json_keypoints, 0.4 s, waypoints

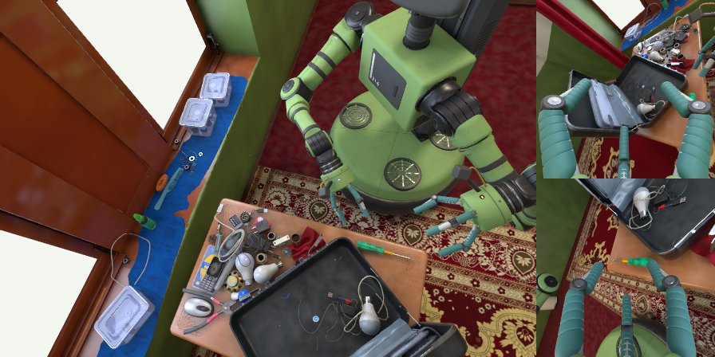R 398 282 122, -2 87 -49, 97 -10 -22, 71. L 350 439 332, 93 -13 -35, -25 -91 -33, 102. Camera 624 505 1042, -5 -44 -89, -88 44 -17
{"right": {"points": [401.2, 177.5, 181.9, 354.4, 286.2, 132.6, 442.2, 277.2, 112.4]}, "left": {"points": [239.0, 454.6, 373.6, 335.1, 383.3, 311.9, 365.9, 494.3, 352.2]}}

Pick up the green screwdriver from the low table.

{"right": {"points": [373.2, 261.0, 158.6, 335.5, 371.2, 106.5, 414.6, 350.7, 77.8]}, "left": {"points": [239.0, 454.9, 373.4, 335.0, 383.4, 311.8, 365.9, 494.4, 352.0]}}
